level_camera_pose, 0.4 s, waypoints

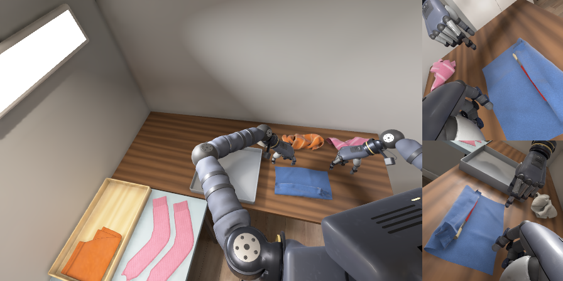R 467 885 468, -10 98 -18, -95 -4 30, 46, tips 15 4 125, 15 87 126, 6 43 74, -10 40 66, -21 39 59. L 232 906 537, 1 100 -4, -98 1 19, 48, tips 15 -3 125, 15 -89 125, 6 -43 75, -10 -40 66, -22 -39 60. Base. Camera 972, -11 78 61, 99 14 0
R617721367490598482405496530046t500500500i500500500m500500500r500500500l500500500 L558727384501600496402501519048t500500500i500500500m500500500r500500500l500500500 B500500500

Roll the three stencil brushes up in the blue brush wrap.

R612723371492598481404497527039t500506499i500495499m501500500r500500501 L559729385499599486402502519040t500495500i500508500
